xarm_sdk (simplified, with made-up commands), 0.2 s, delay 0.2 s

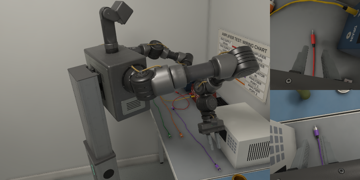R 344 -387 106, -13 -45 -88, -96 28 0, 26. L 656 266 74, 12 45 -88, 97 -26 0, 29. Base. Camera -292 -930 836, 38 81 -45, 88 -47 -11
right.set_servo_cartesian([343.8, -387.4, 105.8, -179.9, -28.0, -106.5])
right.set_gripper_position(198)
left.set_servo_cartesian([656.0, 266.3, 73.7, 180.0, -28.0, 74.9])
left.set_gripper_position(221)
base.move(0.0, 0.0, 0.0)

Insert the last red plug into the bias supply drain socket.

right.set_servo_cartesian([343.8, -387.0, 106.1, -179.9, -28.0, -106.5])
left.set_servo_cartesian([655.2, 270.9, 66.5, 180.0, -28.0, 78.9])
